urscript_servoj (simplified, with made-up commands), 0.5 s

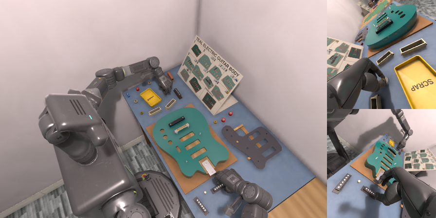R joints 55 65 -66 104 107 -67 -63, 378 -246 958, 0 0 -100, -2 100 0, 26, tips 15 26 124, 23 67 125, 6 67 126, -10 40 66, -21 39 59. L joints 44 54 -49 57 106 -73 -90, 465 411 849, 0 0 -100, -24 97 0, 0, tips 15 -39 124, 16 -54 126, 7 -44 71, -10 -40 63, -21 -39 57. Torso joints 380. Base. Camera 126 -319 1890, 21 50 -84, 86 -51 -9
right: servoj([0.9666, 1.1406, -1.1466, 1.8180, 1.8700, -1.1607, -1.1003])
right: rq_move(187)
right: set_thumb([0.015, 0.026, 0.124])
right: set_index([0.023, 0.067, 0.125])
right: set_middle([0.006, 0.067, 0.126])
right: set_ring([-0.010, 0.040, 0.066])
right: set_little([-0.021, 0.039, 0.059])
left: servoj([0.7636, 0.9344, -0.8584, 0.9897, 1.8547, -1.2820, -1.5709])
left: rq_move(255)
left: set_thumb([0.015, -0.039, 0.124])
left: set_index([0.016, -0.054, 0.126])
left: set_middle([0.007, -0.044, 0.071])
left: set_ring([-0.010, -0.040, 0.063])
left: set_little([-0.021, -0.039, 0.057])
set_torso([0.380])
set_base([0.000, 0.000, 0.0000])

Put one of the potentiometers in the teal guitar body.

right: servoj([0.9672, 1.1408, -1.1463, 1.8202, 1.8695, -1.1607, -1.0980])
right: set_index([0.024, 0.067, 0.125])
right: set_ring([-0.010, 0.041, 0.066])
left: servoj([0.7583, 1.0755, -0.8875, 1.3370, 1.8762, -1.2141, -1.3332])
left: set_thumb([0.016, -0.050, 0.120])
left: set_index([0.018, -0.041, 0.122])
left: set_middle([0.007, -0.044, 0.066])
left: set_ring([-0.010, -0.041, 0.058])
left: set_little([-0.021, -0.040, 0.054])
